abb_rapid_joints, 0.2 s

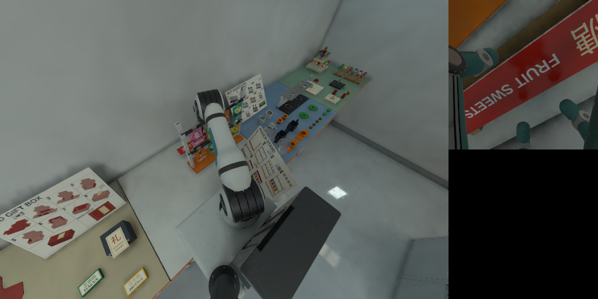R joints 24 67 68 1 44 -22, 663 -268 79, 2 0 -100, 100 -5 2, 91, tips 0 -54 146, 113 -36 129, 31 43 146, -32 44 147, -112 -36 130. Torso joints 804. Base. Camera -4 136 959, 42 -39 -82, -68 -73 0
MoveAbsJ [24.2,67.3,67.8,0.6,43.9,-21.9], vmax, fine, tool0;
g_MoveTo 91.5;
Set_thumb [0.0,-54.0,146.5];
Set_index [113.0,-36.2,129.1];
Set_middle [31.5,43.1,146.3];
Set_ring [-31.6,43.5,146.7];
Set_little [-111.6,-36.4,130.3];
Set_torso [803.7];
Set_base [0.0,0.0,0.0];

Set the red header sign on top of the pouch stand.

MoveAbsJ [24.1,68.5,66.5,0.6,43.9,-21.8], vmax, fine, tool0;
g_MoveTo 91.8;
Set_thumb [0.0,-53.7,146.5];
Set_index [113.2,-36.2,129.5];
Set_middle [31.1,43.3,146.3];
Set_ring [-31.3,42.9,146.7];
Set_little [-113.0,-36.4,128.9];
Set_base [0.1,-0.1,0.0];
